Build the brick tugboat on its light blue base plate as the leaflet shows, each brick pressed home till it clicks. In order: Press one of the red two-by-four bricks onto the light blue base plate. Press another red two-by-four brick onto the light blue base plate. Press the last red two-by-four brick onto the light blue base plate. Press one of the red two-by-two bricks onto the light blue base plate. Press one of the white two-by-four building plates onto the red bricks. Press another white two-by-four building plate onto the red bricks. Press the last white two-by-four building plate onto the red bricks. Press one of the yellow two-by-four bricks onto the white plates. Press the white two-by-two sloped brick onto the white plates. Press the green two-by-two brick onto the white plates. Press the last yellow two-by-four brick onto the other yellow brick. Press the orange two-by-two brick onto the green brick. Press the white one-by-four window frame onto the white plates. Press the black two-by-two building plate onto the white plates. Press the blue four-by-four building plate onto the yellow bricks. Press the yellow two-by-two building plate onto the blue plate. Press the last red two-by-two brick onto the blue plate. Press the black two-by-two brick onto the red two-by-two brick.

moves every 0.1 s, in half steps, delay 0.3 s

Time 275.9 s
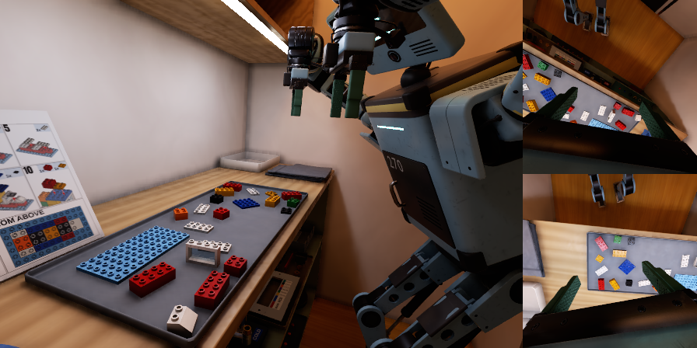C512 R521496464499600500494500400110e549457535 L532496379500600501493501400110e572448313

hold
B500500495
B501500484
B502499468
B503499453
B503499442
B504499434
B504499431
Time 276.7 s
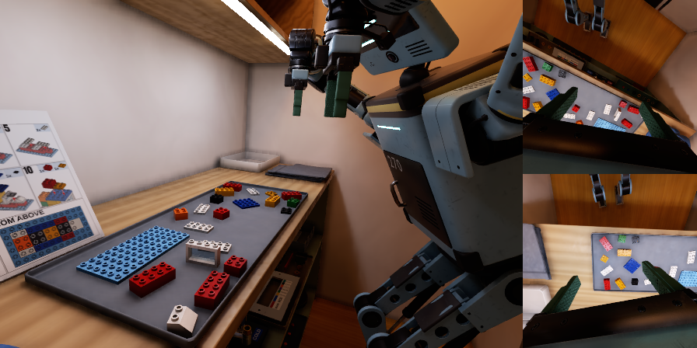C512 R523496473499600500485500401110e558457542 L527496387500600501485501401110e561448319

B504499433
B503499439
B503499448
B502499460
B501500475
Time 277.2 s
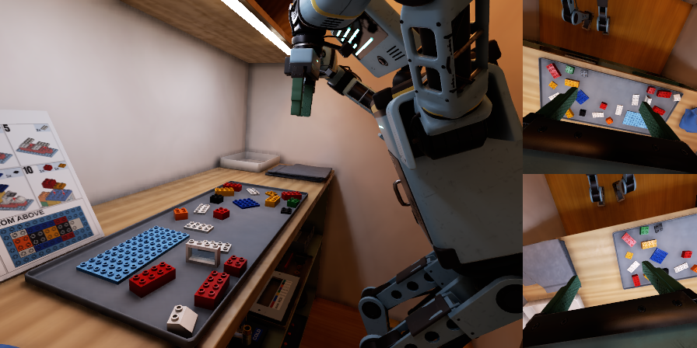C512 R534496498499600500461500408110e585457556 L516496414500600500461500408110e532448339

hold
hold
hold
hold
hold
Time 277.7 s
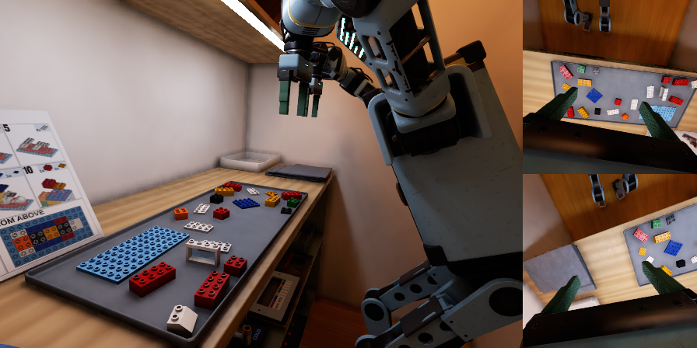C512 R539496506499600500454500411110e594457559 L515496423500600500453500412110e524448347

hold
L500500497
L495500493
L492498488502500501500
L488498483e509504482
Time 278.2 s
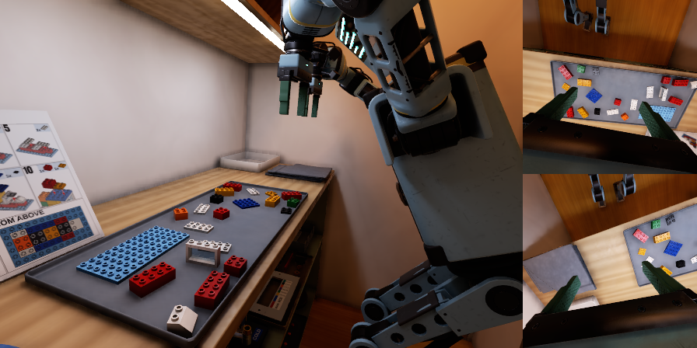C512 R539496506499600500454500411110e594457558 L515496423500600500453501412110e524448347

L488498477503500503500e516504477
L484496472504500501500e515510471
L482498465504500501500e516516467
L480500461504502501500e519518464
L480500458506502502500e520524459
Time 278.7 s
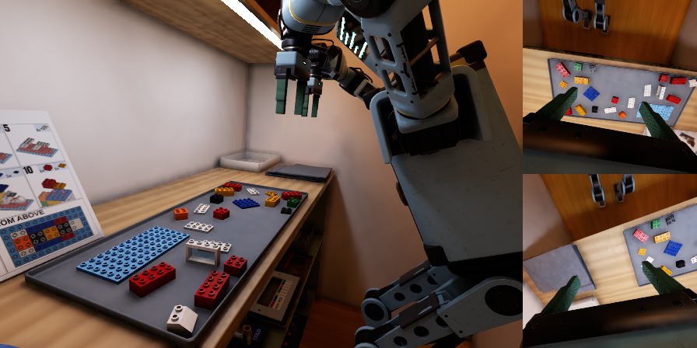C512 R539496506499600500454500411110e594457559 L511495418499600503453502412110e527450341

L481502454507504501500e521528458
L482506452507506501500e521534455
L482510452510506500500e519540457
L484516453510508500500e519548457
L487522456511512499500e517554460
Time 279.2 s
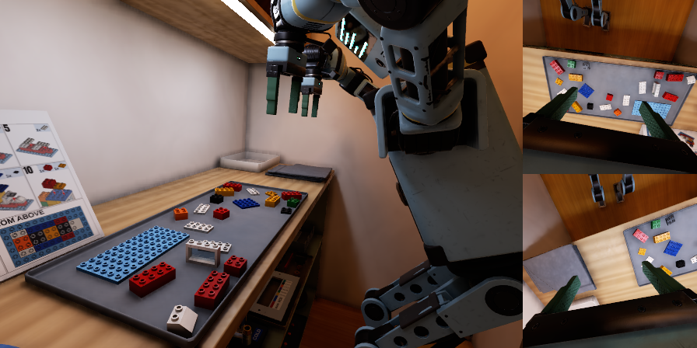C512 R539496506499600500454500411110e594457559 L506496406499600510450508414110e532458330

L489526460511514499500e512560463
L489528466511516499500e509562466
L491536472514522498500e503570474
L493540484515526497500e499572479
L495542496514528498500e489576488
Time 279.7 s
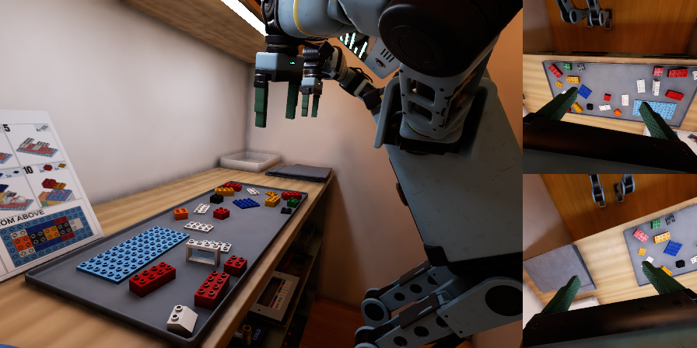C512 R539496506499600500454500411110e594457559 L502502395502598521441518422110e536473319

L498542506516532500500e481578498
L501542518517538501500e475574506
L502540530516540503500e472570513
L504540539513542503500e463568524
L505534548512546507500e457562535
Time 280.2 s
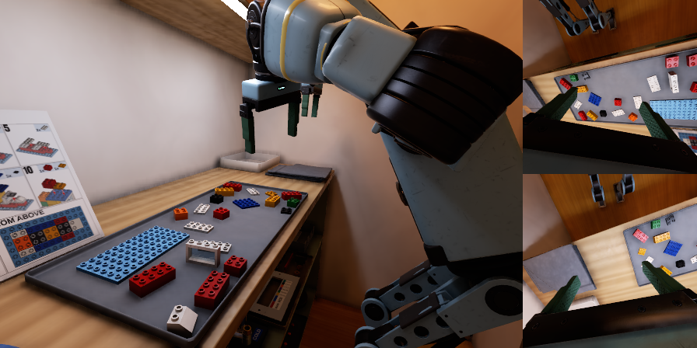C512 R539496506499600500454500411110e594457559 L501513395511593535420529447110e532495317

L508530557514550508500e455552540
L513526564511552509500e451542548
L517520568508554512500e445536559
L519514569509554515500e448526561
L520512570506554515500e448516568
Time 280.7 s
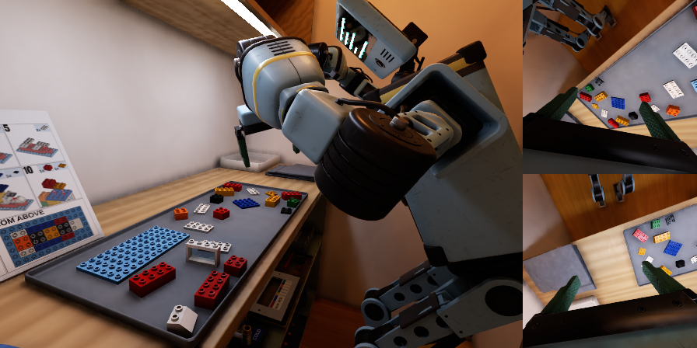C512 R539496506499600500454500411110e594457558 L503522409522590538404527491110e521511327

L523508567505556517500e449504570
L524504563503554518500e454494570
L526502560501552518500e458488569
L526500557499550520500e460480568
L524500550497548520500e466474565
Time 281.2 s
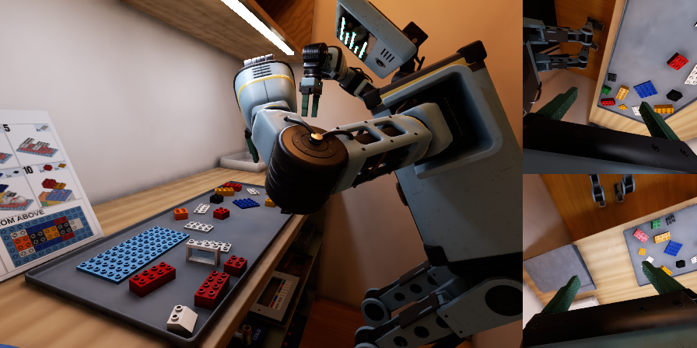C512 R539496506500600500454500411110e594457558 L509525427526592530410512542110e506514345

L523498544495546519500e470470563
L523498539495542519500e476466558
L519500533493538518500e480470553
L516498528492536519500e484466551
L514498524492532517500e488466547
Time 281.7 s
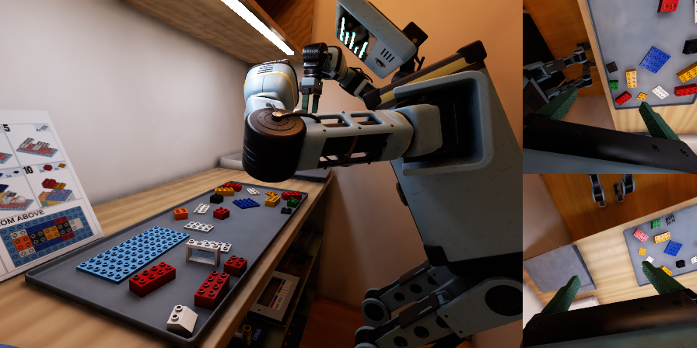C512 R539496506500600500454500411110e594457558 L516525440519597515437500578110e497507363

L512498520493528515500e491468539
L510500516494524513500e495470535
L508498512493520512500e496472527
L505500509495516509500e498480522
L504500508495512506500e498488519
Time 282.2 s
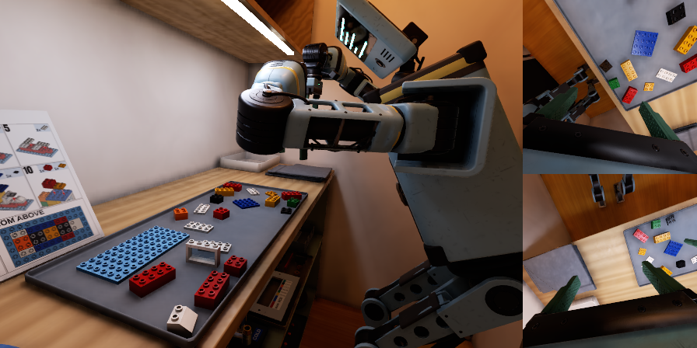C512 R539496506500600500454500411110e594457558 L520525447506600504463498593110e494498375

L502498504496508505500e498490512
L502500501497506503500
L502500501
hold
hold
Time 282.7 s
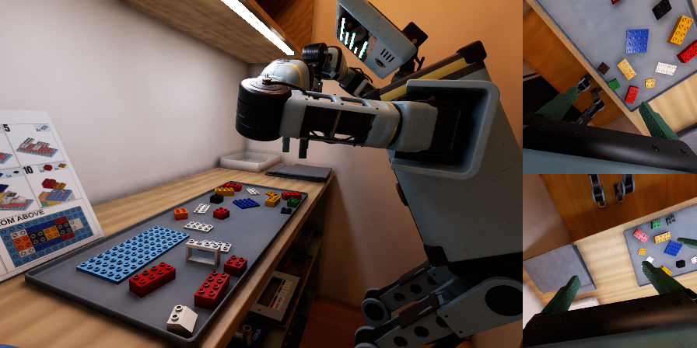C512 R539496506499600500454500411110e594457558 L521525448500600500473500596110e494494380

R502498501 L500504503
R512488514 L503518515e499494504
R525480530 L505538532500500500460e499486514
R540488553 L507558552502500501460e500488536
R553502568 L510574564502498501460e499508553
R553512568 L510578570502498501460e500528564
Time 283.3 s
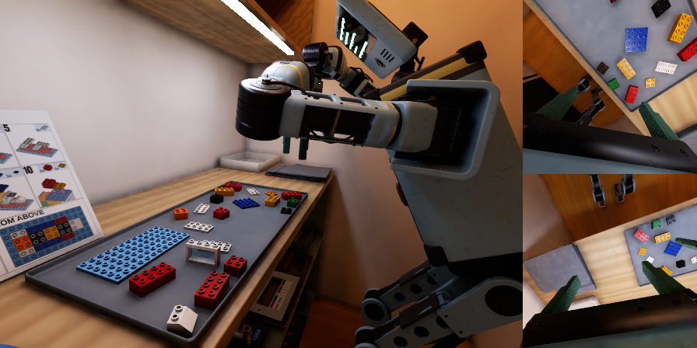C512 R541494508499600500454500411110e598456560 L521527451500600500473500596110e494493382

R546518558 L510578567500500500460e501538562
R531524541500500497500 L507572555501500498469e504538552
R520524523 L506562543
R510516510 L505552529502500501500
L503540515
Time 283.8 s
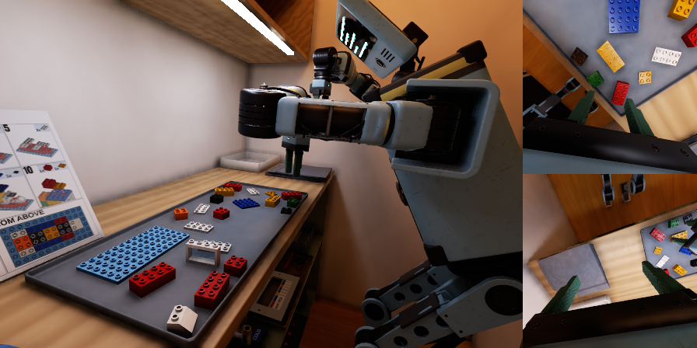C512 R554496524499600500454499411110e613463571 L524547468500600500473500596040e494499398

R500502500 L502522507
L500508503
hold
hold
hold
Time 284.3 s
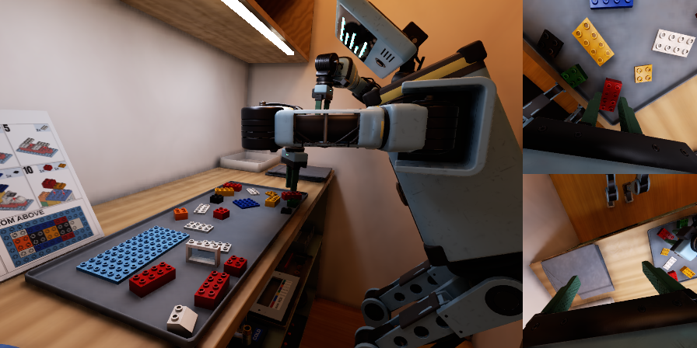C512 R555499526500600500454500411110e615464572 L525558474500600500473500596031e495504402

L504502501500502500500
L509506505
L507514503500502500500
L503520500
L501516498
L500510500
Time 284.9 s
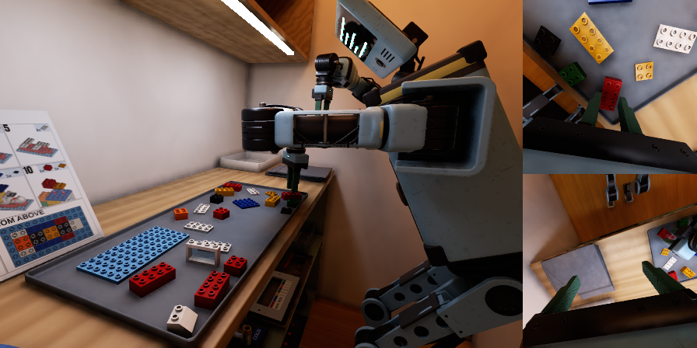C512 R555499526500600500454500411110e614464572 L526559474500600500474500596031e495505403

hold
L500502500500500500484
hold
hold
hold
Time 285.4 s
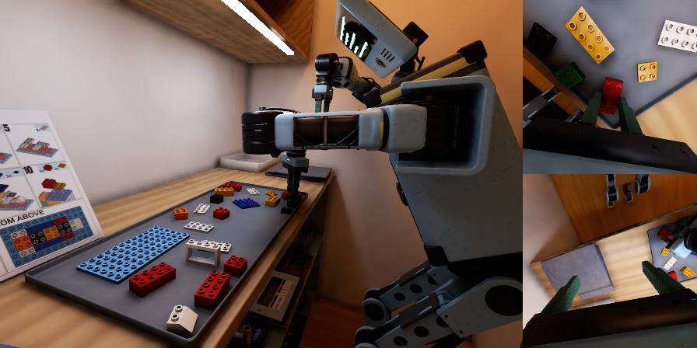C512 R555499526500600500454500411110e614464572 L526561474500600500474500597025e495507403

L499498502
L495478496500498500500
L486456486500496500500
L463454457500488500500
L440464428500480500500e491474413
L425480411500474500500e495482391
L417492405498472499500e503492387
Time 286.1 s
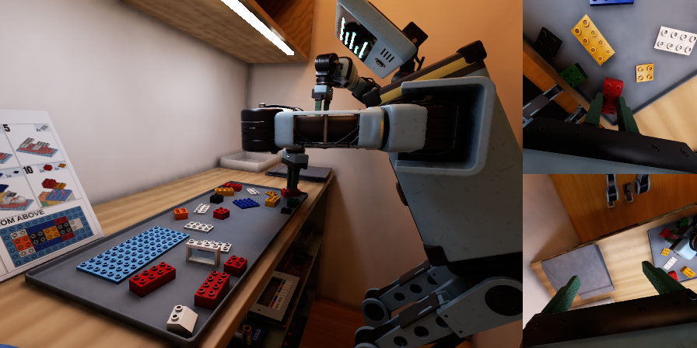C512 R555499526500600500454500411110e614464572 L523555472500600501471499596025e494503397

L416498404498472499500e512498389
L416498404499472502500e520498395
L417498402499472502500e526496400
L415498401500472500500
L417498402500472500500
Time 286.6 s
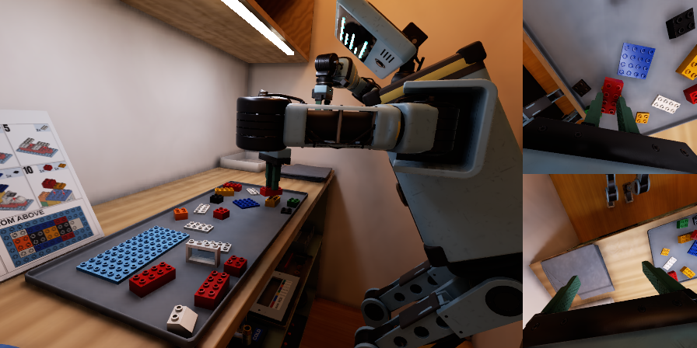C512 R555499526500600500454500411110e614464572 L502552447500600501448500586025e496501367

L417498405499472502500
L416498404497472500500
L417498402497472500500e526492454
L418498404499472502500
L417498405500472503500
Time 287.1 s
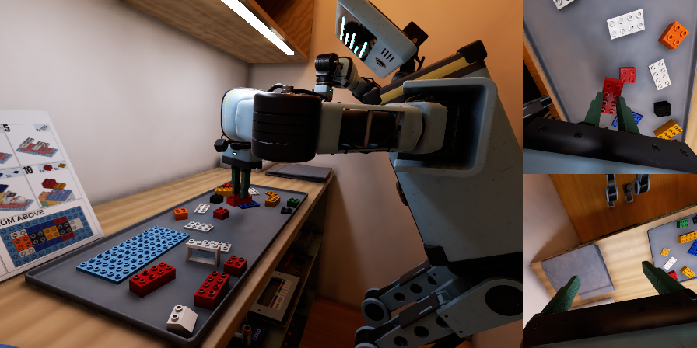C512 R555499526500600500454500411110e614464572 L479551421500600501427499569025e505501346

L420500408500474500500
L425500414500476500500
L436508426499478502500
L450520441499482502500
L469532465499490502500
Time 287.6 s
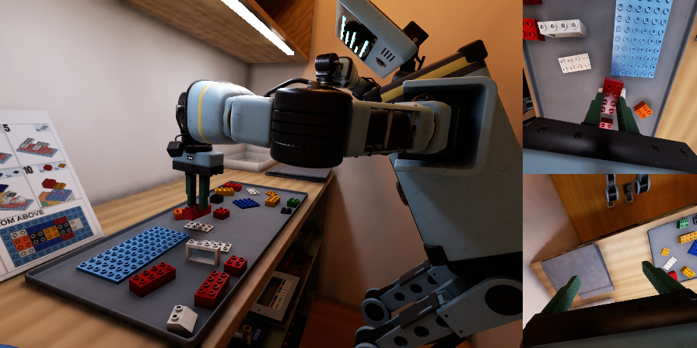C512 R555499526500600500454500411110e615464572 L456551395501600501412500548025e509500339

L484536485499496502500e499502502
L494524495
hold
hold
hold
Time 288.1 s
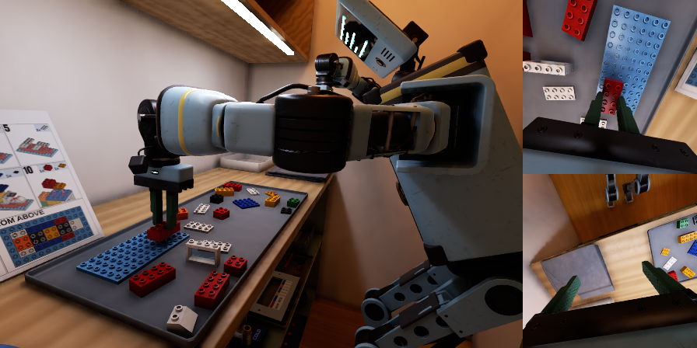C512 R555500526500600500454500411110e614464572 L446558384500600500407500538025e509501339

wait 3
L499500507
L497500510
L497502507
hold
L501504498
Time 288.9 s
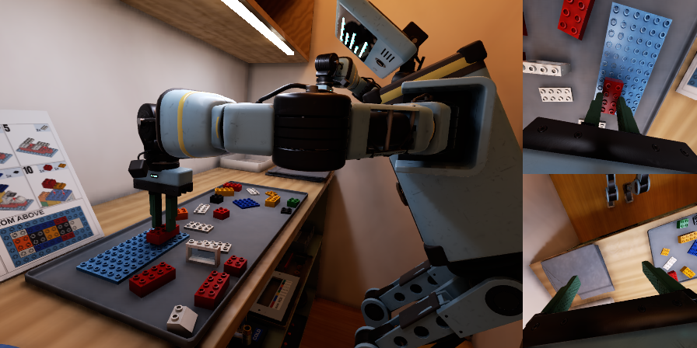C512 R555499526500600500454500411110e614464572 L446558385500600500407500538025e509501340

L501506498
L500508500
L500510500
L500520500
L500534500
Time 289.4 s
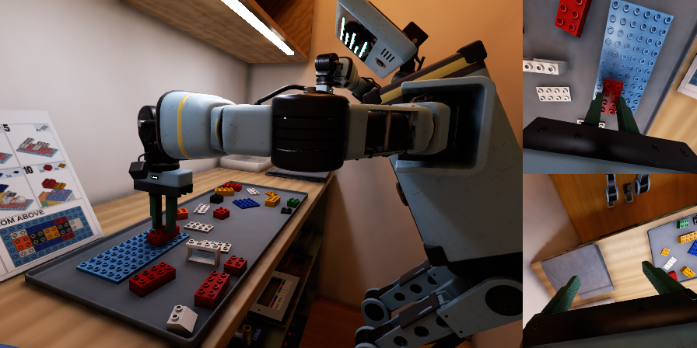C512 R555499526500600500454500411110e614464572 L446559385500600500407500538025e509502340

L500536500
L500530500
L500516500
L500504500
L500502500
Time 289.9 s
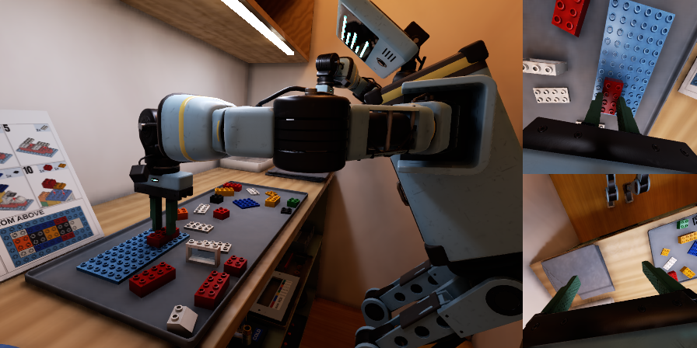C512 R556499526500600500454500411110e614464572 L446560385499600500407499538025e508502340

hold
hold
hold
L501500498498502499510
L501500498498502499506
L500502500500500500500
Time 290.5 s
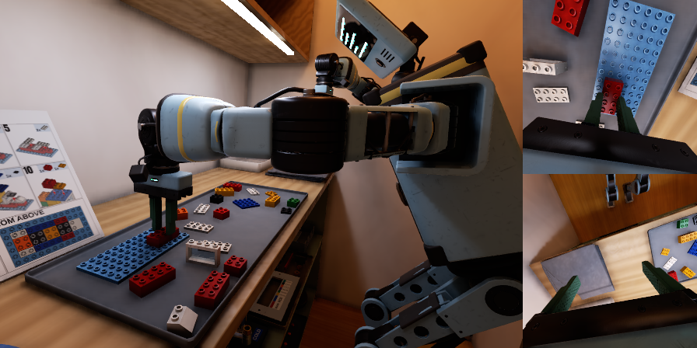C512 R555499526500600500454500411110e614464572 L446560385499600500407499538025e509502340

hold
L500500500500500500497
hold
L501496498
L508480491500500500496
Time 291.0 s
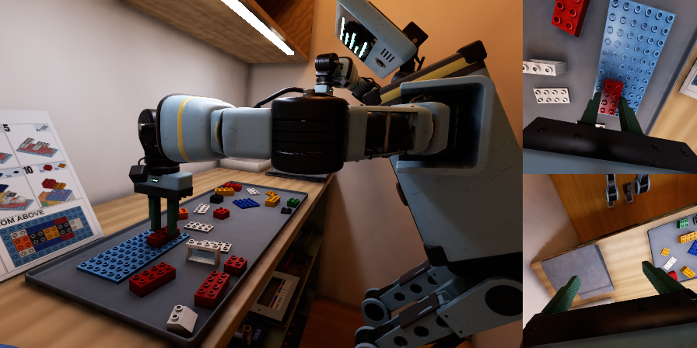C512 R555499526500600500454500411110e614464572 L446560385500600500408500538031e509502340

L518464478500498500500
L542464451501496498503
L563476425501494498500
L577490408500492500500
L578496406500492500500
L577498408501492498500
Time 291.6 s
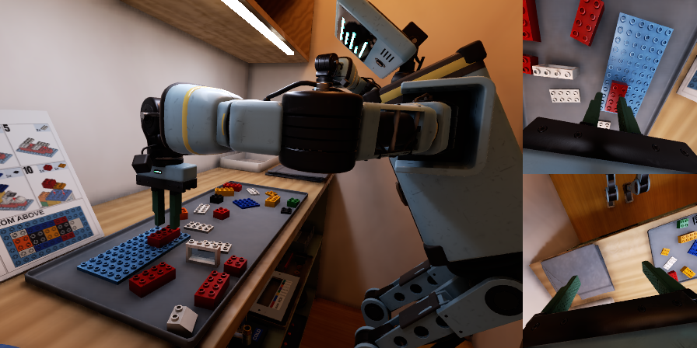C512 R555499526500600500454500411110e614464572 L452554377500600500407500536030e517500329

L570500416500494497500
L562506426500494497500
L550516440e563498469
L531528461500498500500e541504481
L516532480500498500500
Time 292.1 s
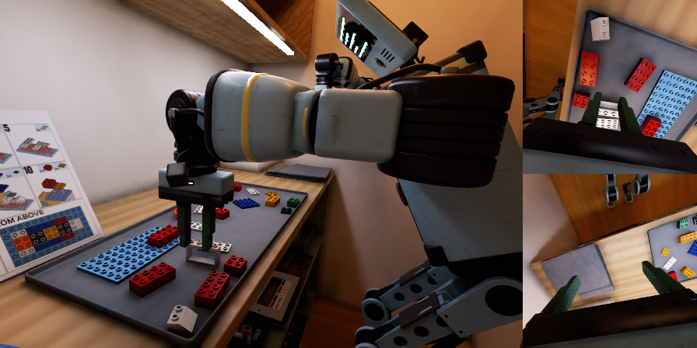C512 R555499526500600500454500411110e614464572 L472553353500600500405500530030e541497312

L506522492
hold
hold
hold
hold
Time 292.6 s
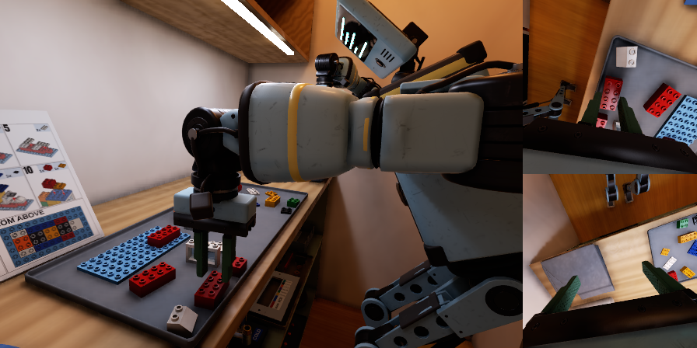C512 R555499526500600500454500411110e614464572 L479559345500600500404500528030e547497310

L499508502500498500500
L497516503
L497514503500498500500
L499508502
L500504500
L500502500500500500484
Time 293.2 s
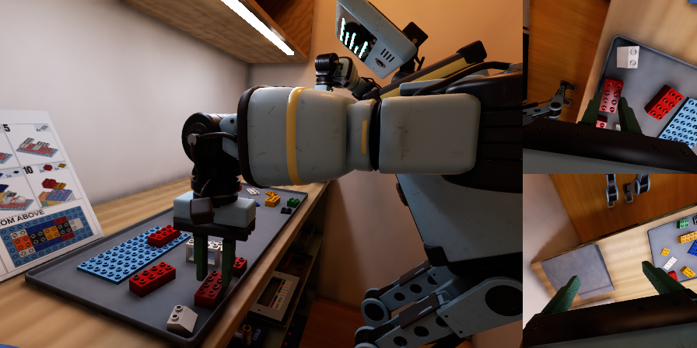C512 R555499526500600500454500411110e614464572 L478561346500600500404500527030e546497310

hold
hold
hold
L500498500
L491482505
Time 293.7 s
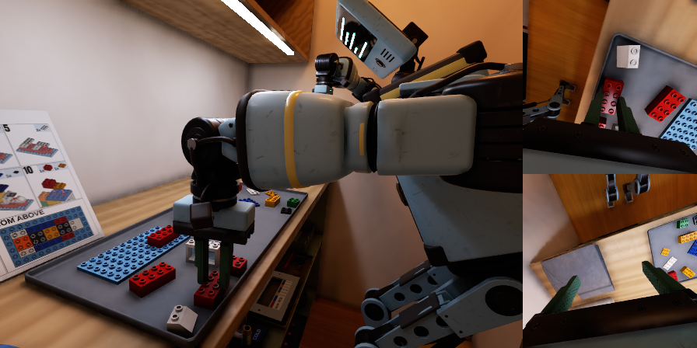C512 R555499526500600500454500411110e614464572 L478562346500600500404500526025e546497310

L476464514500502500500
L449460531500506500500
L424464547500508500500
L408472557498510499500
L403478560498510499500
L405482557499510502500e410500571
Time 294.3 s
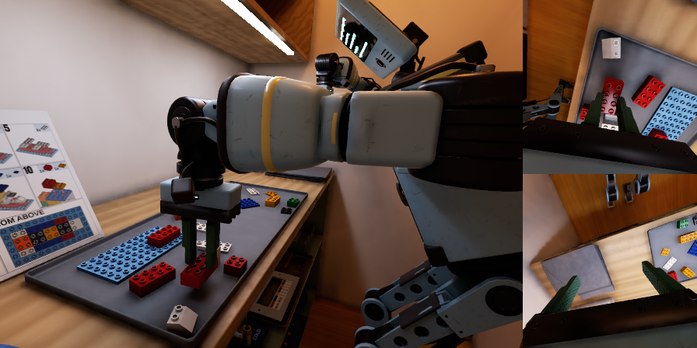C512 R555499526500600500454500411110e614464572 L468554352500600501405500530025e536498315

L413486554500508503500
L428504542500506503500
R500500500 L447528531499506502500
L469540516
L488540506
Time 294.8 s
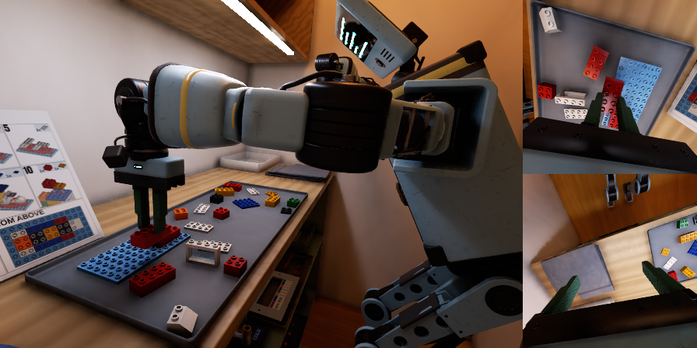C512 R555499526500600500454500411110e614464572 L444550367501600500407501538025e513499334

L497524500
hold
hold
hold
hold
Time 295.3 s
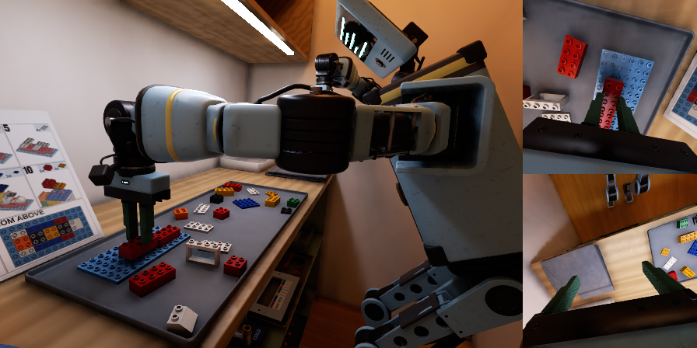C512 R555499526500600500454500411110e614464572 L440557370500600500408500539025e510502338

hold
L502504504
L502506507500498500500
L502508507
L500506503
L500506500
L500510500
L500522500
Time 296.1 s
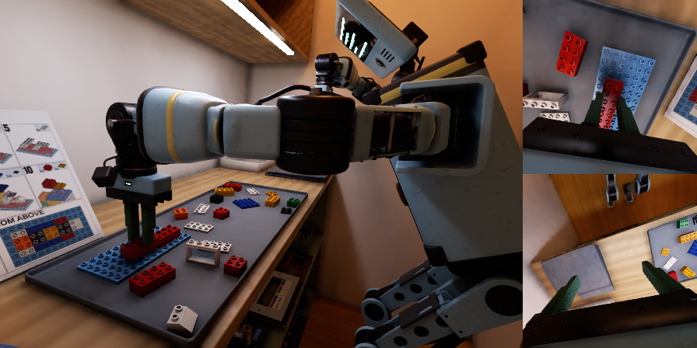C512 R555499526500600500454500411110e614464572 L440559371500600500408500538025e510502338

L500536500
L500536500
L501530498
L500518500
L500504500
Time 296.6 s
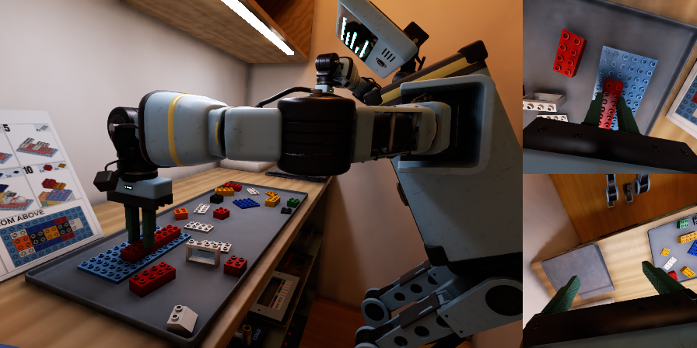C512 R556499526500600500454500411110e614464572 L440560371499600500408499538025e510503338

L500502500
hold
hold
L500502500500500500510
L500502500500500500506
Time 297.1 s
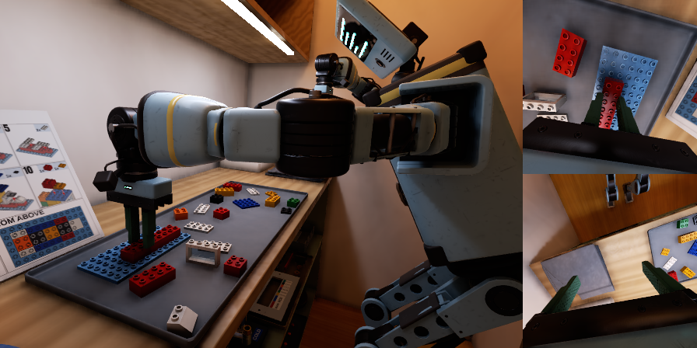C512 R555499526500600500454500411110e614464572 L440560371500600500408500538025e510503338

hold
hold
L500498500498500499497
hold
L502496501500500500496
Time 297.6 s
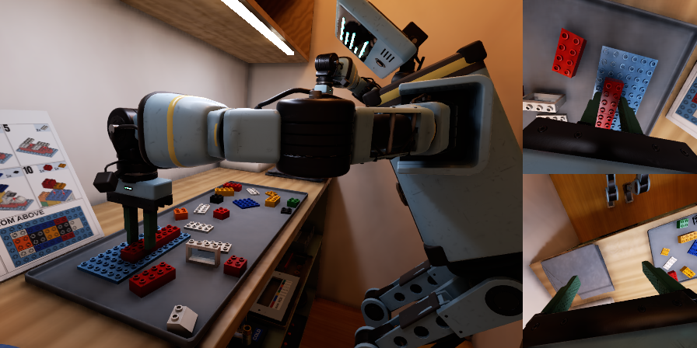C512 R555499526500600500454500411110e614464572 L440560371500600500408500538031e510503338

L504478511500500500509
L507460529500498500531
L516462567e487482516
L524478601501498498500
L530490622500496500500
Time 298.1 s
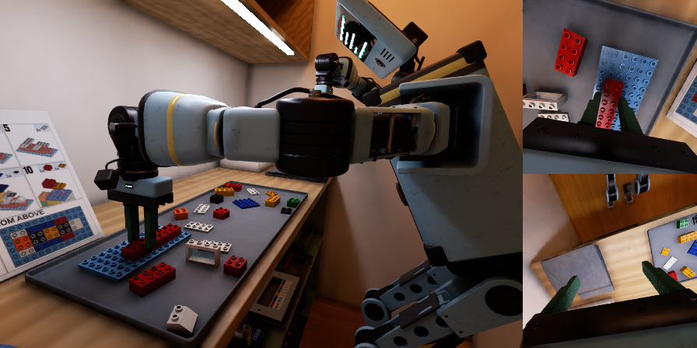C512 R555499526500600500454500411110e614464572 L440557372500600500408500538038e510501338

L532498626500496500500
L532500626
L532498629501498498500e469500565
L532500629500496500500e470496569
L531500628502496501500e470500579
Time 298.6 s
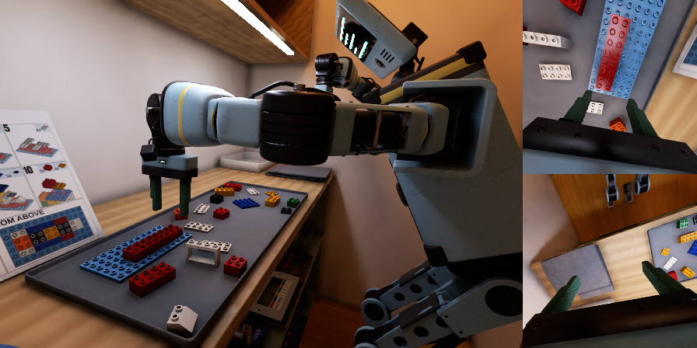C512 R555499526500600500454500411110e614464572 L448552401500600500407500536062e503501349

L532500626e474502584
L532498626500496500500e477498592
L532500626500496500500e481500600
L532498626502496501500e488500601
L534498627e495500609
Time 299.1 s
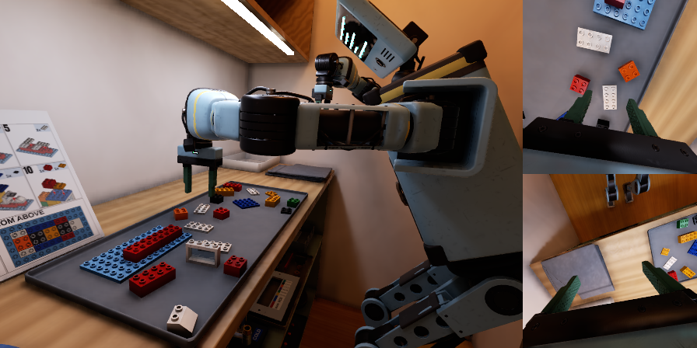C512 R555499526500600500454500411110e614464572 L457552436500600500406500533062e495500372

L532498626500498500500e505498612
L532500620500496500500e512498612
L529502613e520500606
L525510600502498501500e524504594
L520518578
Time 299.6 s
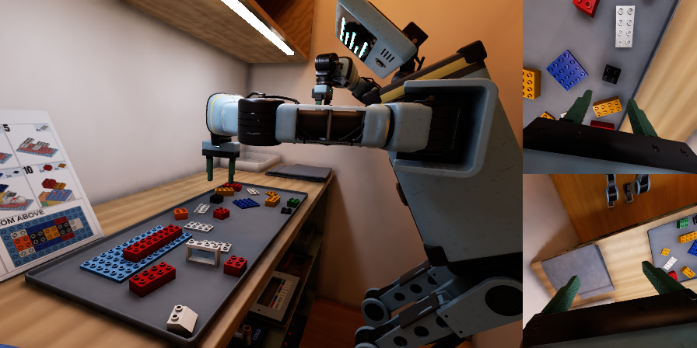C512 R555499526500600500454500411110e614464572 L467552471501600499404501530062e495500402

L514532550
L506538525
L501524508
hold
L500500500
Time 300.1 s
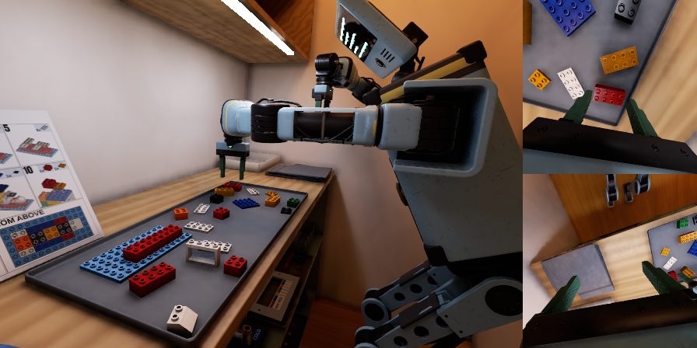C512 R555499526500600500454500411110e614464572 L472557492500600500404500528062e500503421

hold
hold
L500506503500498500500
L503512505500496500500
L503512505
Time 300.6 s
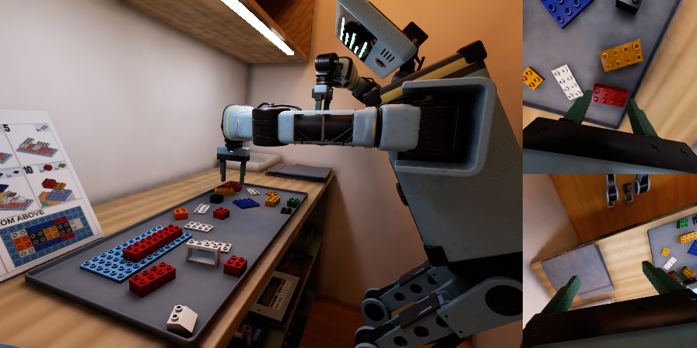C512 R555499526500600500454500411110e614464572 L472559493500600500404500528062e500504421

L502508501
hold
L500502500500500500485
L500500500
hold
